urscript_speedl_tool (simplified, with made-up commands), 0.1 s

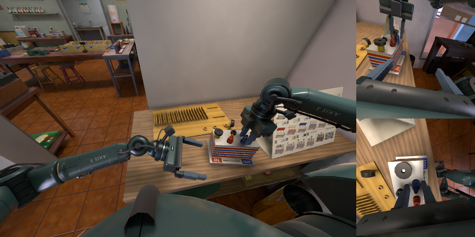R 269 374 300, -1 100 1, 12 1 -99, 31. L 77 375 210, 96 29 -6, -7 0 -100, 110. Base. Camera 509, 0 67 74, 100 0 0

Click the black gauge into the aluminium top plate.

right: speedl(in_tool([0.001, -0.006, -0.098, 0.04, 0.00, -0.04]), a=5)
right: rq_move(183)
left: speedl(in_tool([0.000, 0.000, 0.000, 0.00, 0.00, 0.00]), a=5)
left: rq_move(0)
set_base([0.000, 0.000, 0.00])
